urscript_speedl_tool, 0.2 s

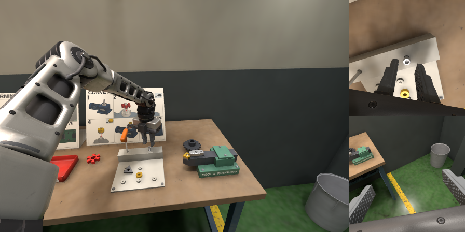R 340 70 -187, 32 47 82, 95 -12 -30, 110. L -116 405 551, 0 100 0, 92 0 -40, 28. Base. Head 36 26. Camera 495, 0 44 90, 100 0 0

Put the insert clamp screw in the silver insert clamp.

speedl(in_tool([-0.005, 0.001, -0.010, -0.02, 0.00, 0.01]), a=5) # right
rq_move(0) # right
speedl(in_tool([-0.014, -0.019, 0.000, 0.00, 0.00, -0.02]), a=5) # left
rq_move(192) # left
set_base([0.000, 0.000, -0.06])
set_head([0.00, 0.00])
